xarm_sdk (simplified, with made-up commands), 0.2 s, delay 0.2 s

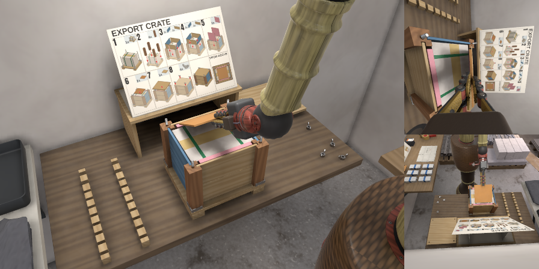R 605 -33 325, 78 -23 -58, 55 -17 82, 4. Base. Camera 86 478 917, 57 -48 -67, -67 -75 -3
arm.set_servo_cartesian([604.9, -32.8, 324.9, 125.3, -0.3, 73.8])
arm.set_gripper_position(24)
base.move(0.0, 0.0, 0.0)

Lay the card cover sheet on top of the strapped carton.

arm.set_servo_cartesian([604.4, -33.4, 316.4, 125.4, 0.3, 74.3])
arm.set_gripper_position(1)
base.move(0.1, 0.0, 0.0)
